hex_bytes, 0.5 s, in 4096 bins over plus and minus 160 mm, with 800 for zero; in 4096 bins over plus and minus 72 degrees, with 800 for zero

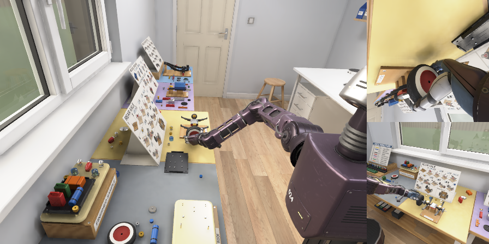R 86 664 1009, 0 1 100, -71 71 0, 81, tips 12 -7 104, 18 95 100, 4 95 102, -11 90 102, -24 89 85. Base. Camera 734, 2 50 86, 100 -3 0

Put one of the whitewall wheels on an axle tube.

8067FF8A0800800800139800800800800800800800800800800800800800800800800800800
